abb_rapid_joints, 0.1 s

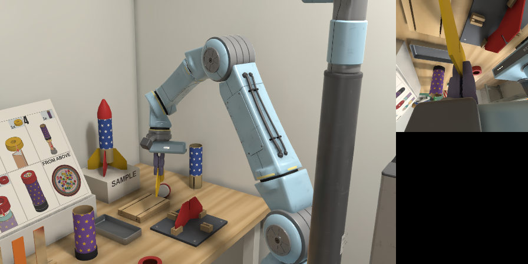R joints 16 29 -1 98 -9 75 16, 528 -107 154, -11 22 -97, -87 -49 -1, 2. Torso joints 455. Camera -258 825 660, 54 -78 -30, -82 -57 1
MoveAbsJ [16.3,28.9,-0.9,97.8,-9.3,75.4,15.8], vmax, fine, tool0;
g_MoveTo 1.6;
Set_torso [455.0];

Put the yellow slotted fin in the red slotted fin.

MoveAbsJ [17.5,27.1,0.6,100.6,-12.1,75.2,8.0], vmax, fine, tool0;
g_MoveTo 0.0;
